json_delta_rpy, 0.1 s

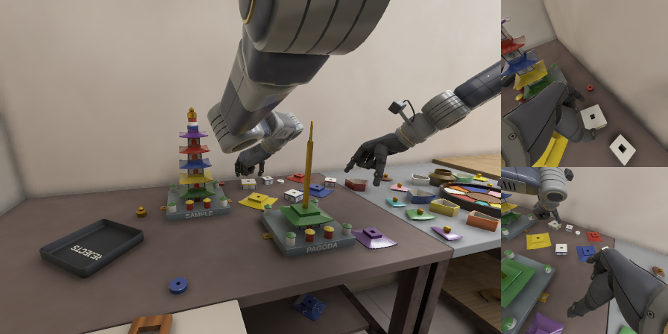R 398 -154 122, 0 42 -91, 100 0 0, 71, tips 15 -12 123, 15 104 124, 6 44 74, -10 40 66, -21 39 60. L 672 92 59, 42 -7 -91, -18 -98 0, 43, tips 15 -7 124, 15 -86 125, 6 -43 74, -10 -40 66, -21 -39 60. Camera -125 319 334, 92 -27 -29, -28 -96 1

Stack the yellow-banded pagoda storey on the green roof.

{"left": {"position": {"x": 2.8, "y": -0.7, "z": -10.0}, "thumb": {"thumb_x": 0.0, "thumb_y": -1.5, "thumb_z": 0.0}, "index": {"index_x": 0.0, "index_y": 1.6, "index_z": 0.0}}}
